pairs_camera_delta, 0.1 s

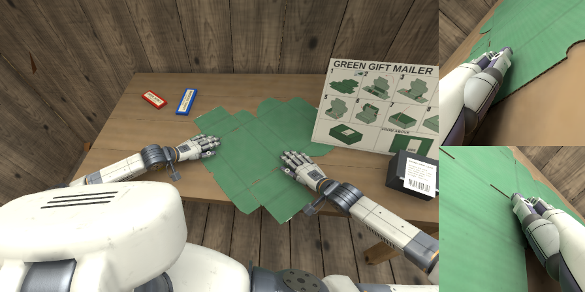R 281 126 849, -5 31 95, -44 -86 26, 29, tips 55 104 74, 27 143 97, 4 153 102, -18 145 98, -40 123 85. L -72 57 939, 33 40 85, -74 67 -3, 30, tips 55 -104 74, 27 -144 97, 4 -153 102, -18 -145 98, -40 -123 85. Base. Camera 1533, -10 -60 -80

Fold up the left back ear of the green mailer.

R: position x=-1 y=-7 z=-13 rotation rx=-4.1 ry=+1.5 rz=-0.6 grip=-14 thumb thumb_x=+0 thumb_y=+1 thumb_z=+0 index index_x=-1 index_y=-2 index_z=+3 middle middle_x=+4 middle_y=-25 middle_z=+19 ring ring_x=+0 ring_y=-2 ring_z=+2 little little_x=+0 little_y=+0 little_z=+0 | L: position x=-2 y=-9 z=-12 rotation rx=-2.6 ry=-2.1 rz=+1.5 grip=-11 thumb thumb_x=+0 thumb_y=+0 thumb_z=+0 index index_x=+0 index_y=+2 index_z=+2 middle middle_x=+1 middle_y=+19 middle_z=+17 ring ring_x=+0 ring_y=+0 ring_z=-1 little little_x=+0 little_y=+0 little_z=+0 | base forward=+0 left=+0 turn_left=+0.0
